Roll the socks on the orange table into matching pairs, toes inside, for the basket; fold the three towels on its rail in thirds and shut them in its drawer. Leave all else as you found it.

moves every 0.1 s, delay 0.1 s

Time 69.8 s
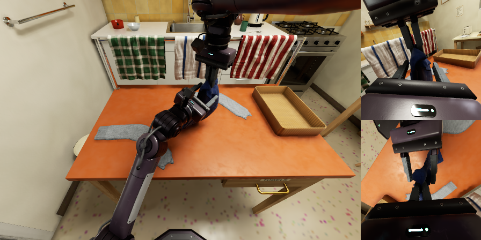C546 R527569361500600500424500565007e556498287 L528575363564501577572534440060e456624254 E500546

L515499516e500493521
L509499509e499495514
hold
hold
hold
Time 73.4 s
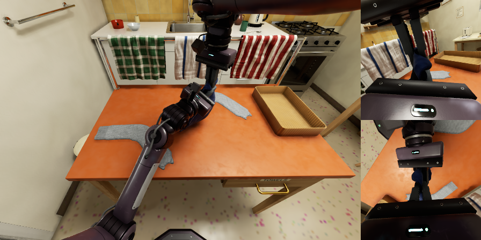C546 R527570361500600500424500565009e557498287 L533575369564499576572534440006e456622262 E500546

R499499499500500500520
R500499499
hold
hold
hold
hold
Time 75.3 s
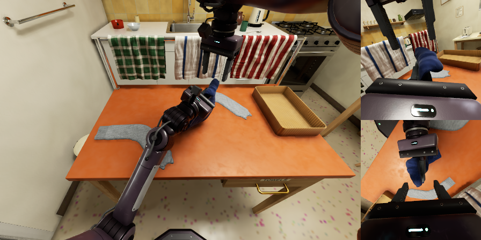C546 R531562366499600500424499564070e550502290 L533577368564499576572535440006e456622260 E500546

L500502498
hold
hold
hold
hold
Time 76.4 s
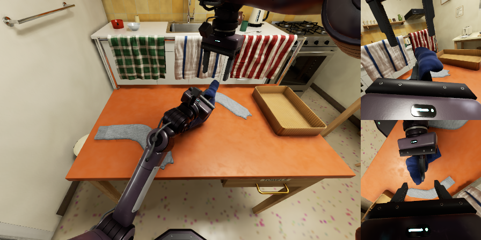C546 R531562366499600501424499564070e550502291 L533578368565499576572535440006e455623260 E500546

R500501497500500500510 L499499498505500505500e500500500
R500501498500500500511 L498499498511500510500e500500499
L498499498513500512500
L499498497513499512500
R500501498 L499498497514499512500
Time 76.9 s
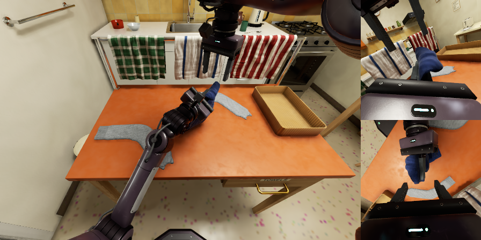C546 R531562366499600501424499564073e550503291 L533578368565497576566553447006e454623259 E500546

R501501498 L499498497514499512500
R501501499 L498498497514499512500
L499498497514499512500
L499499498514499512500
R500500498 L499499498514498512500
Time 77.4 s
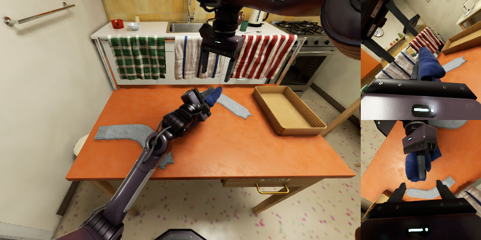C546 R532563366499600501424499564081e550503291 L532577367564492576551579466006e447623262 E500546

R501501498 L499498497514498512500
L499498497514498512500
R501501499 L499499498514498512500
R501500499500500500503 L499499498514498512500
L499498498513497512500e488496508
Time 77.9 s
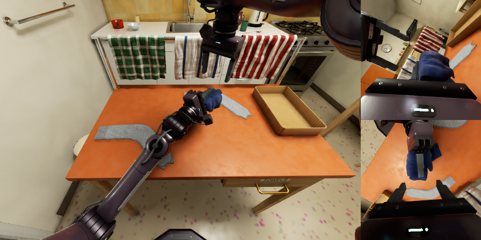C546 R532563367499600501424499564081e550503291 L532577366564486575531594491006e441622264 E500546

R500501498 L500498497513497512500
L499498498514497512500
R501501498 L499498499514497512500
L500499498514497512500
R501501499 L499499498514496512500
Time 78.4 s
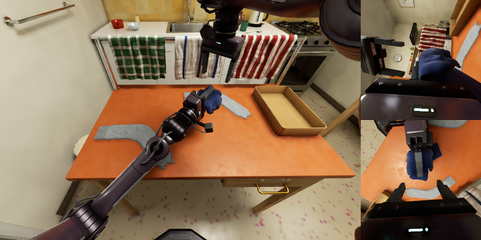C546 R532564367499600500423499564084e550503291 L532576366563481575509598517006e435620267 E500546

L500499499513496513500
L500499499512496513500
R501500498 L500499499512496514500
R501501498 L500499499512496514500
L500499499512496514500
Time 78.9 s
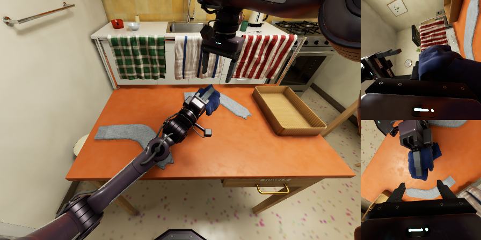C546 R533564367499600501423499564084e550503292 L531576366563479575482590540006e431618270 E500546

R501501499500500500503 L500500499512496514500e491492510
L500499499512496514500
L500499499512496515500
R501501498 L500499498512496515500
L500499498512496514500
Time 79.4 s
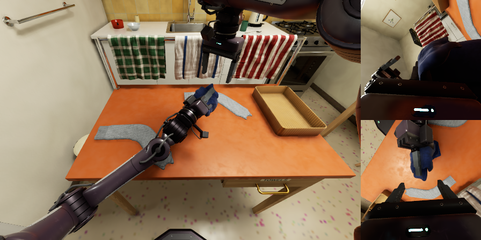C546 R533564367500600500423499564087e550504292 L532576366563479575456570556006e427614274 E500546

R501501498 L500499499512496514500
L500500499511496514500
R501501499 L500499499511496514500
L500499499512497514500
L500499499512497514500
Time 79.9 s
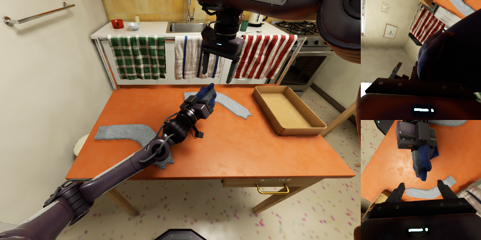C546 R533565368499600500423499564087e551504292 L532576365563480575437542565006e424611277 E500546

R501500498 L500499499512496514500
R501501498 L500499498512496514500
R501501499 L501499498512496514500
L500499499512496514500e495490509
R501501498501500500503 L500499499512496515500
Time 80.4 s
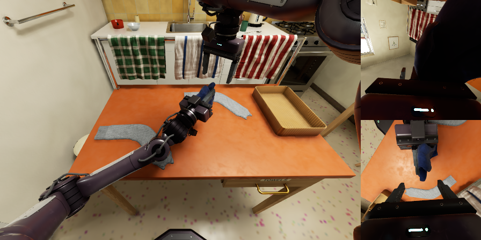C546 R534565368499600500423499564087e551504292 L532576365563479575425508566006e421608280 E500546

R501501498 L500499499512496514500
R501500498500500500500 L500499499512496514500
L500500499512496514500
R500501498 L500499499511496513500
L500499498507498508500
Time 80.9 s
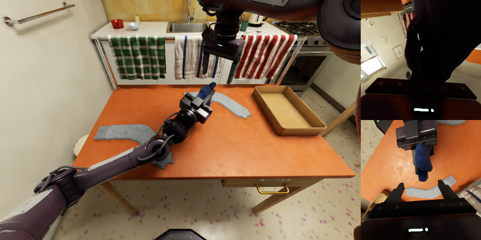C546 R534565368500600501423499564090e551504292 L531577366563479575423473558006e419603284 E500546

R501500498
L501499499501500501500
hold
L500500499
hold
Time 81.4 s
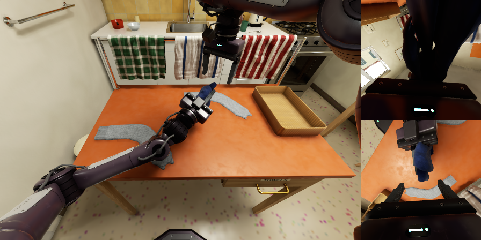C546 R534566368500600501423499564090e551504292 L532576366563479575424467555006e418602285 E500546

hold
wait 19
L500499498504498507500
L500499498508497513500
L500500499510497516500
L500500500510497516500
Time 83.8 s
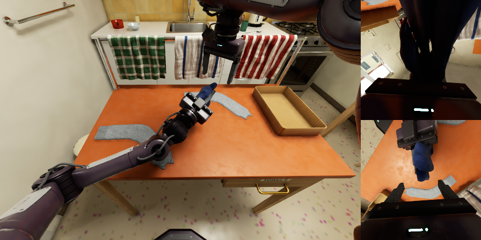C546 R534566368500600501423499564090e551504292 L532577365563481575426457551006e417601286 E500546

L501500499509497516500
L500500499509497516500e496488508
L500500498510497516500
L500500499510497515500
L501500499509498515500
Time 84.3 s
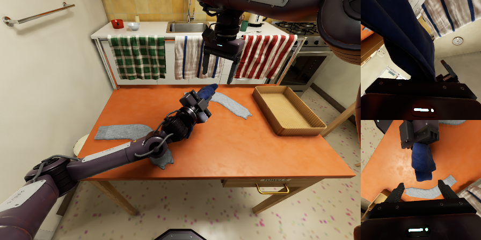C546 R534566368500600501423499564090e551504292 L531577365564487576441428537006e415595289 E500546

L501500499509498516500
L500499498510498516500
L500500498510498516500
L500500499509499516500e497486507
L500500499509499516500
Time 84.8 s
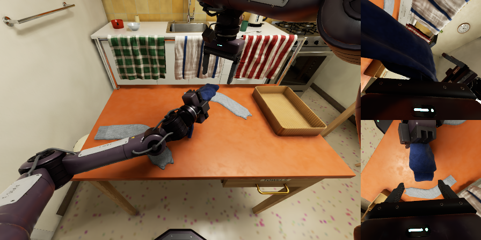C546 R534566368500600501423499564090e551504292 L532577365564492576465408520006e413590292 E500546

L500500499510499516500
L500500499511499516500
L501499499514499519500
L501500498518499523500
L500499499521499525500
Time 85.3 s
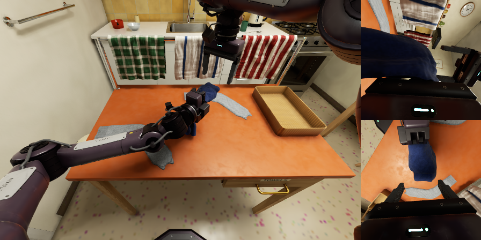C546 R534566368500600501423499564090e552504292 L532578365564496577496400499006e412584295 E500546

L500499499521499525500e499481508
L500499499521499525500
L500499499521499525500
L500499499521499525500
L500499498521499525500
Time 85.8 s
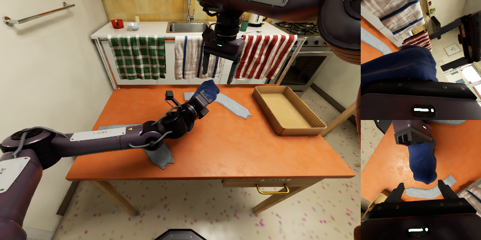C546 R534566368500600501423499564090e551504292 L532578365564497576541418462006e411574298 E500546

L501499498521499524500
L501499499521499524500e503481506
L501499499521499525500
L500499499521499525500
L500500499521498525500
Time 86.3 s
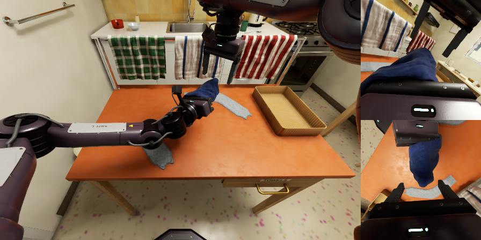C546 R534566368500600501423499564090e552504292 L532578365565496576571466438006e412565301 E500546

L500500499521498525500
L500499499521499525500
L500499499520499525500e505481504
L500500499520499525500
L501499498521499525500
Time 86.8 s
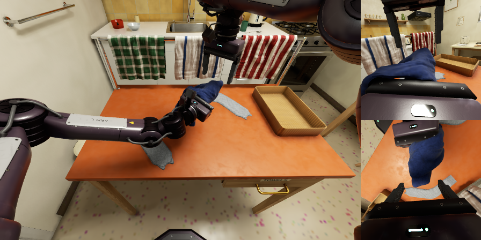C546 R534566368500600501423499564090e552504292 L532578365564496577574527439006e414555303 E500546

L501499498521499525500
L500500499521499525500e509479503
L500499499521499525500
L500499499521499525500
L500500499521499525500
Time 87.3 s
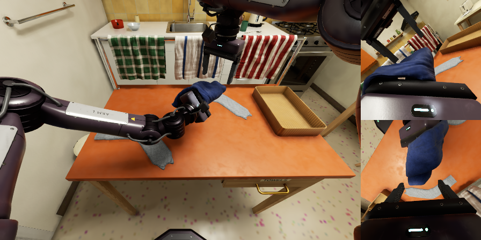C546 R534566368500600501423499564090e552504292 L532578365565496576550578462006e418544305 E500546

L500499499519499523500
L500499499512499514500
hold
hold
L500499499500500500500
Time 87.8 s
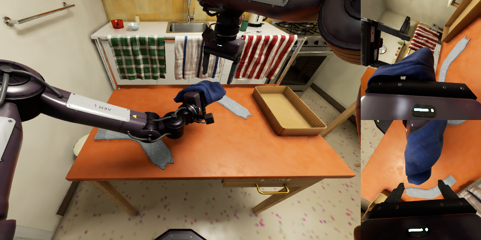C546 R534566368500600501423499564090e551504292 L532578365564496576522596486006e422537305 E500546

hold
L500499498
hold
hold
hold
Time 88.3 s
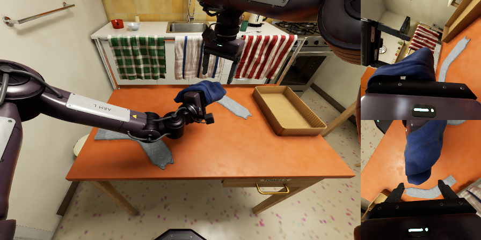C546 R534566368500600501423499564090e551504292 L532578365564496576522596485006e422537305 E500546

hold
hold
hold
hold
hold
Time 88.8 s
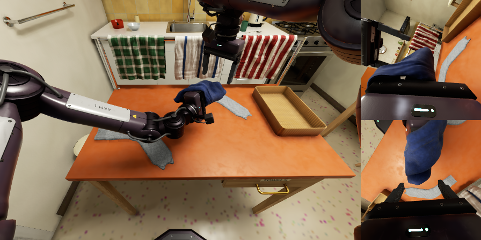C546 R534566368500600501423499564090e551504292 L532578365564496576522596485006e422537305 E500546

hold
hold
hold
hold
hold
hold
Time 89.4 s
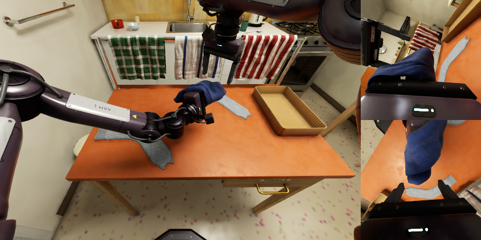C546 R534566368500600501423499564090e551504292 L532578365564496576523596485006e422537305 E500546

hold
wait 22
R509501495499496503500 L499499498496501495500
R518501492498491506500 L498499497491502490500
R523501491497490508500e524495495 L498499496489502488500
R523501491498489508500 L499499495489502488500
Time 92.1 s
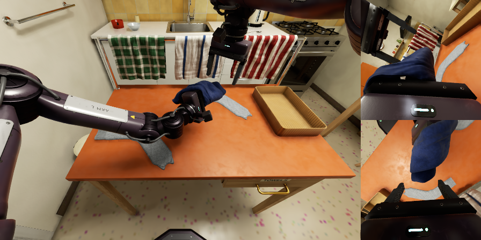C546 R539566367494600498418496557090e557503292 L531578365565497576532592476006e420539304 E500546

R522501491499489508500 L498499496489502488500
R520502492499490508500 L497498496489503488500e493507497
R519502493499490508500 L497499496488503488500e493505497
R518501493500490508500e516508504 L498499497488502488500
R517502493500490508500e515509504 L498498497488502488500
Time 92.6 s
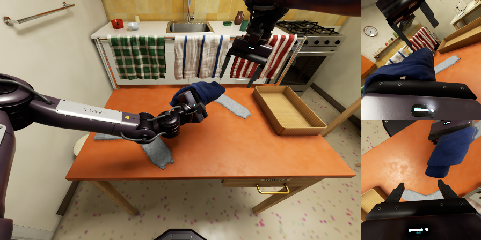C546 R550567363479598493410483540090e571501288 L530577363568498573550575456006e415542303 E500546

R515502493500490509500e510510505 L498498496488502488500
R511501493501490509500e507510507 L497498496488502488500
R508502493501490508500e504511508 L497498496488502488500
R505503494501490508500e503509507 L497498496488502488500
R501503494502490509500e503507506 L498498496488502488500
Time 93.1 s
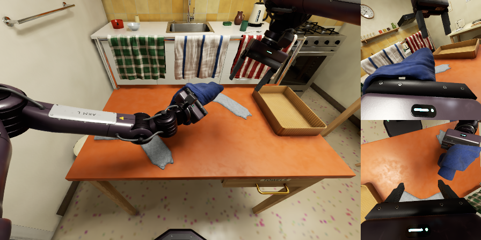C546 R557568361465593489408468522090e578506290 L529577362570499571562550439006e410546301 E500546

R499503494502490509500 L498498496488502488500
R498503495503490508500 L498497496487502488500
R497503495503490508500 L498497496487502489500
R498503496503490508500 L498497496488502489500
R498504496503490508500 L498498497488502489500
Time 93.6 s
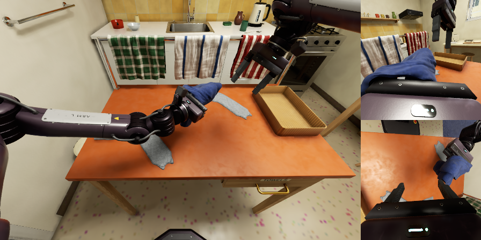C546 R557570359453587485412452502090e583508290 L528576360573500568567519428006e406550299 E500546

R498504496503491508500e509504498 L498498497487502489500
R498505495504491508500e513504497 L498497496487502488500
R498504495505491508500e511506499 L499497496487502488500
R498504496505491508500e509508501 L499497496487503489500
R498505496504491508500 L498497497487503489500
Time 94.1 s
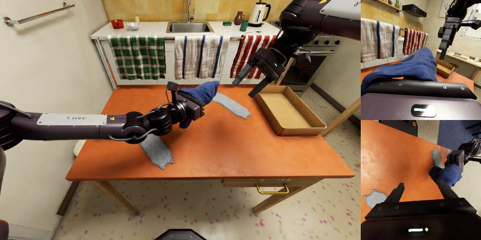C546 R556572358443580482422440483090e589510288 L527575359576500565565486425006e403553298 E500546

R497505496504492509500 L498497497487502488500
R497506497505492509500 L499496496486502488500
R498506497506492508500 L499496496486503489500
R498505496506492508500 L499496496487503490500
R498505496506492509500 L498496496487502489500e498501499
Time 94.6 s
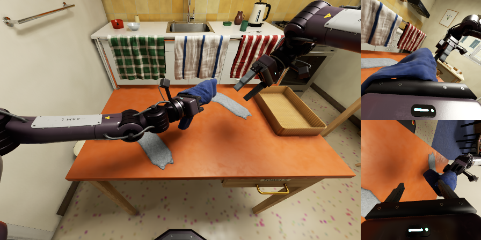C546 R555576356434572479436431465090e595515287 L527574358579500562555454430006e400555296 E500546

R497506497506492509500 L498496497486502489500
R497506497506493509500 L498495497486502490500
R498505497505494508500 L499494497487502490500
R499503497503496505500 L499497497492502494500
L499499498497501498500
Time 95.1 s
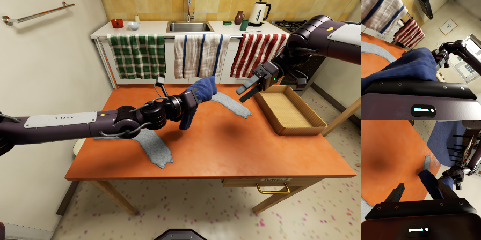C546 R554578355426563476454427450090e600519287 L527570356581500558541429443006e398555294 E500546

hold
hold
hold
hold
R499498499
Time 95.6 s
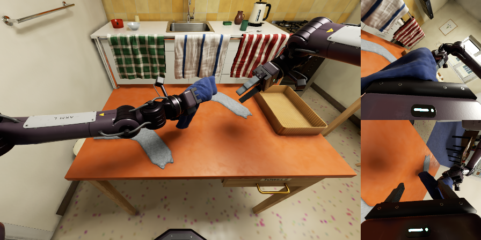C546 R555578355426563476454427450090e600520287 L526570356581500558540428444006e398555294 E500546

hold
hold
hold
R497502498503497504500 L499497498494501495500
R496505497507494508500 L498495497487502491500
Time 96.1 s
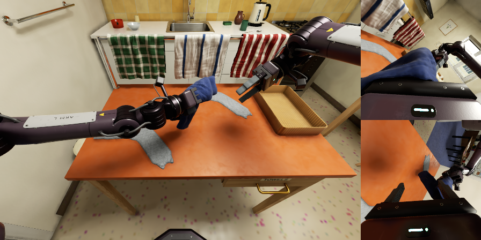C546 R554578355425562476455427449090e600520287 L526570356582500558540427444006e398555294 E500546

R497507497508493510500 L498494497485503490500
R498506497507494510500 L498494496486503490500
R498505497507494509500 L498495496486502490500
R497505498507494509500 L499494496485502490500
R497506498507494509500 L499493497485503490500
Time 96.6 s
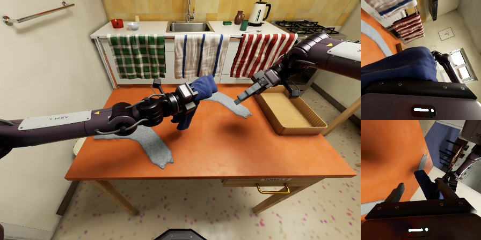C546 R553582355418552474476428434090e605526287 L526568355584500554522409466006e396557292 E500546

R498505498507495510500 L498494497485503491500
R497504497508495510500 L498494497485502491500e499500499
R497504497508495509500 L499493496485502491500e498498499
R497504498508496509500 L499492496485503491500
R498504498508496510500 L498493496485503491500
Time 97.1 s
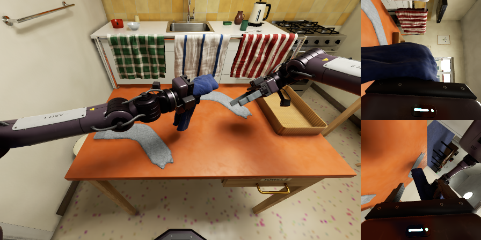C546 R552585354413540472496436423090e608533287 L526564354587500550504400494006e395557291 E500546

R498504498508496510500 L498493497485502491500
R497503498508496509500 L499493496485502492500
R498503498508497509500 L499492497485502492500
R498502499508497509500 L498492497484503492500
R497502499507497508500 L499492496484503492500
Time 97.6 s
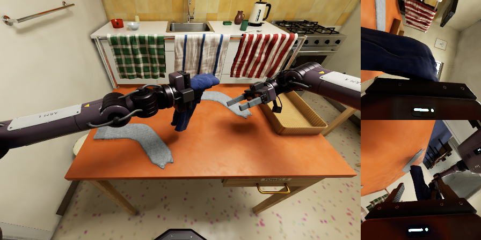C546 R551587354409528471512449415090e610540286 L525560352589500546488403523006e394559290 E500546

R495502499507498507500 L499493496484502492500
R493503499507499507500 L499492496485502492500
R492502499507498507500 L499491497485503492500e499497500
R491502499506498507500 L499491497484503493500e501498501
R489502500506499506500 L499492497484503493500
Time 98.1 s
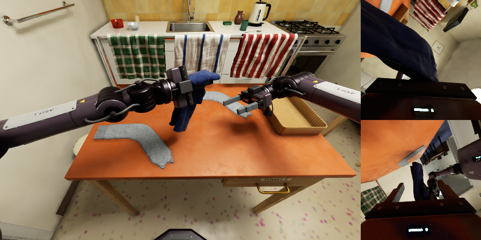C546 R548589354407519470522464409090e611547287 L525557351591500541477417551006e393559290 E500546

R488502500507499506500 L498492496484502493500
R487501500507499507500 L499491496484502493500
R486501500506499507500 L499491496484503493500
R485502500506499506500 L499491497484503493500e501499501
R485502501507499506500 L499491497484502494500e502497502
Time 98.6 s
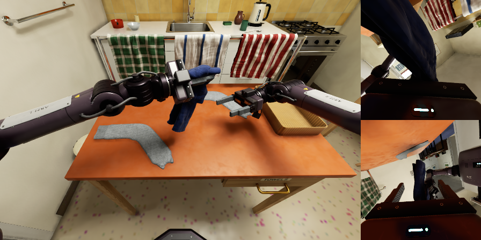C546 R542590355405511469528478406090e610554288 L525552350593500537470441575006e393560289 E500546

R484501501507499507500 L499491497484502494500e502499502
R484501501507500507500 L499490496483503494500
R484500501507500507500 L499489497483503494500
R484501501507500507500 L500490497484503494500
R485501501506500506500 L500491496485502495500
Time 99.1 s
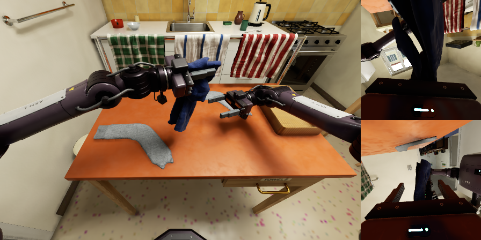C546 R533591356405503469531495405090e608560290 L525547349595500532469471590006e393559290 E500546

R491500500 L499494497490501497500
R497499499501500501500
hold
hold
hold
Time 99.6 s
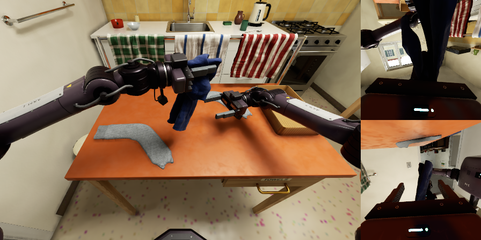C546 R530592357405500469531500405090e606563291 L525545348595500531470483594006e394559290 E500546

hold
hold
hold
R490501491500500500503
R481503483500500500506
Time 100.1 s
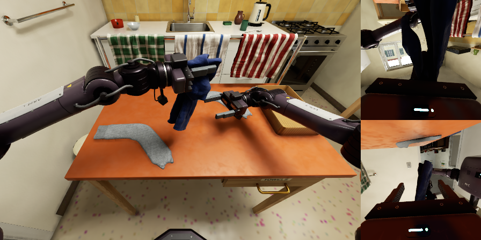C546 R530592356405500469531500405090e606563291 L525545348595500531470483594006e394559290 E500546

R478504480
R478503482501500499505
R477503483
R477502485500500500500
R476501486
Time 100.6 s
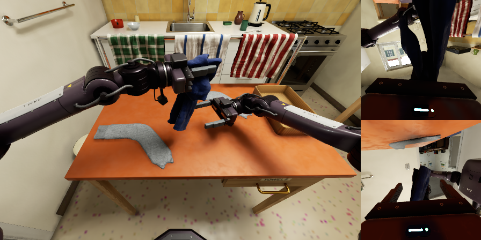C546 R517594347405501469531500405100e609565288 L525545348595500531470483594006e394559290 E500546

R475500487
R475500488
R475499489
R474500490
R473500490e490511505
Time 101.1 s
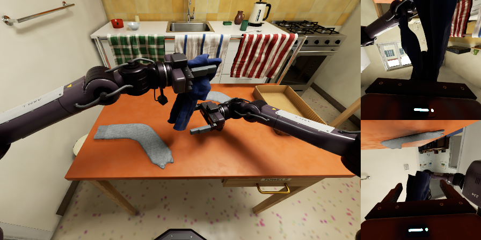C546 R504595341405500469531500405100e608568288 L525545348595500531470483594006e394559290 E500546

R473500491e489511506
R474500493e489506506
R484499496
R495499497
hold
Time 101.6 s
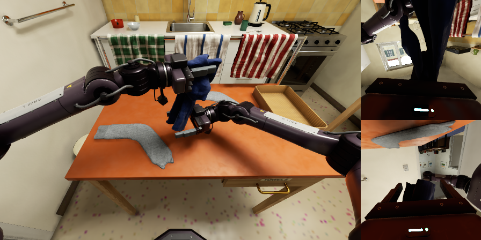C546 R492595338405500469531500405100e604572291 L525546348595500531470483594006e394559290 E500546

hold
hold
hold
hold
R501500500
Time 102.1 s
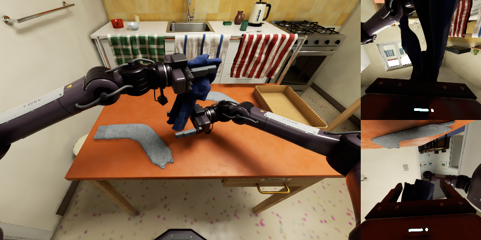C546 R492595338405500469531500405100e604572291 L525546348595500531470483594006e394559290 E500546

hold
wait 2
R499499498500500500483
R499499498500500500466
R500499499
hold
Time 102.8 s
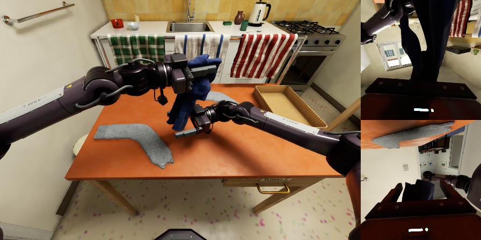C546 R492595338405500469531500405100e604572291 L525546348595500531470483594006e394559290 E500546

hold
hold
hold
R500499499500500500484
hold
